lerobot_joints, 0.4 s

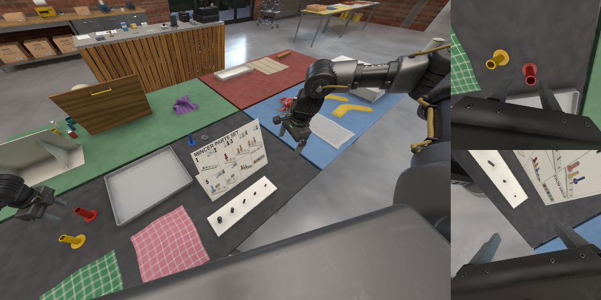R joints 110 52 -120 110 -73 7 55, 479 -389 311, 0 0 -100, 100 0 0, 110. L joints 64 59 -76 58 -75 -6 -4, 490 603 152, 0 0 -100, 100 0 0, 53. Torso joints 905. Base. Head -14 50. Camera 124 -19 796, 62 -16 -77, -25 -97 0
{"right_j1.pos": 109.9, "right_j2.pos": 52.2, "right_j3.pos": -120.2, "right_j4.pos": 109.6, "right_j5.pos": -72.7, "right_j6.pos": 6.5, "right_j7.pos": 55.4, "right_grip.pos": 100, "left_j1.pos": 63.6, "left_j2.pos": 59.4, "left_j3.pos": -76.3, "left_j4.pos": 57.6, "left_j5.pos": -75.3, "left_j6.pos": -6.0, "left_j7.pos": -4.1, "left_grip.pos": 48, "t1.pos": 905.0, "forward.pos": 0.0, "left.pos": 0.0, "turn_left.pos": 0.0, "pan.pos": -14.3, "tilt.pos": 50.4}

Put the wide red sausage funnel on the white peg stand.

{"right_j1.pos": 109.8, "right_j2.pos": 52.1, "right_j3.pos": -120.2, "right_j4.pos": 109.5, "right_j5.pos": -72.6, "right_j6.pos": 6.6, "right_j7.pos": 55.3, "right_grip.pos": 100, "left_j1.pos": 63.5, "left_j2.pos": 59.6, "left_j3.pos": -76.3, "left_j4.pos": 57.8, "left_j5.pos": -75.2, "left_j6.pos": -6.1, "left_j7.pos": -4.1, "left_grip.pos": 48, "t1.pos": 905.0, "forward.pos": -9.3, "left.pos": 0.2, "turn_left.pos": -2.9, "pan.pos": -14.3, "tilt.pos": 50.5}
